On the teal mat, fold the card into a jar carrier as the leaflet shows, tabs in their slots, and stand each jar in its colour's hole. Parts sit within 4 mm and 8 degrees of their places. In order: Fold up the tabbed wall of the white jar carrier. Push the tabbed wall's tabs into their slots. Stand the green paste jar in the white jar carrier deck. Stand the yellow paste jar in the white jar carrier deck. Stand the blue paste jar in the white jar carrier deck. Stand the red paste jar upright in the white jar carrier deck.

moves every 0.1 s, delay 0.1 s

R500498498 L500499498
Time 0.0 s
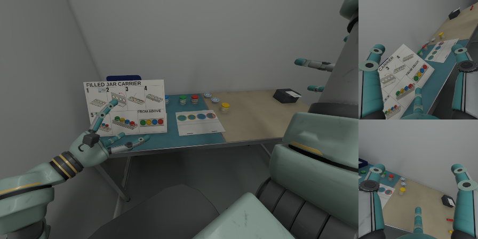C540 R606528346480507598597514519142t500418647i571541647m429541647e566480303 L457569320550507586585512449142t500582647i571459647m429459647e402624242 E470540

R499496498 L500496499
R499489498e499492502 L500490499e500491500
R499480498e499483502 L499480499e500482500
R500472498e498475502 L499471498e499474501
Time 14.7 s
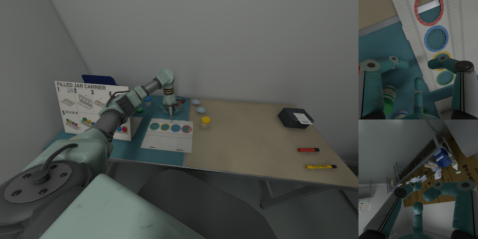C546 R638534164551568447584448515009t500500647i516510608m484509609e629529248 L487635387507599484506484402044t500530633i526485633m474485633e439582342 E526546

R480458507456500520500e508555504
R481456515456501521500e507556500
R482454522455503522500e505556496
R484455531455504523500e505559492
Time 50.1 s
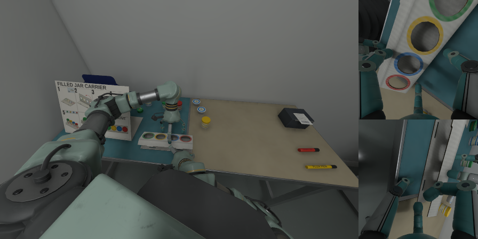C546 R498640319478574564538446575022t500481654i516510608m484509609e566632256 L489635349498595469418516555115t500566647i557467646m443468646e426581339 E526546

Rt500507498
R500499499t500514495
Rt500513494
R500499499 L501500500502500500500t500496500i497501501m504502500
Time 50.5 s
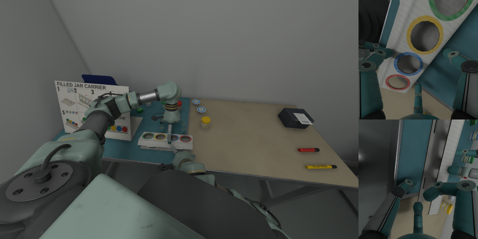C546 R498640319479573565540446574015t500490651i516510608m484509609e565632255 L489635348498595469418516555116t500566647i557467646m443468646e426581338 E526546

Rt500504498 L501502500506500500500t500488499i498501500m511506500
R501498500 L501504499510499499500i499500500
R501498501 L500504497512499499500t500492500m505503500
R501498501 L500504495511500499500t500506501i493503502m502501501
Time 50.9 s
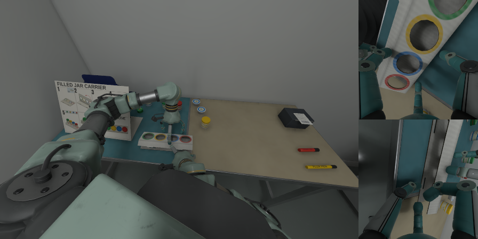C546 R498640319479573565540446574009t500500647i516510608m484509609e565632255 L489635349498597474418513556104t500556646i560466646m452472646e425582338 E526546

R500498502 L500503495510500499500t500503501i488506502m506503500
L500502496508500499500i488506502
L500501498
R501499500 L500501499503500500500
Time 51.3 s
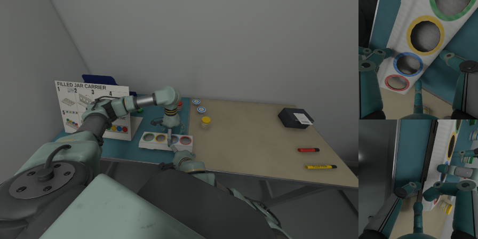C546 R498640320479573565540446574009t500500647i516510608m484509609e565632256 L489637347499599485418508557102t500558647i558468646m455475647e423583337 E526546

hold
hold
hold
R500495500 L500501500502500500500
R501491502 L500501499503500500500
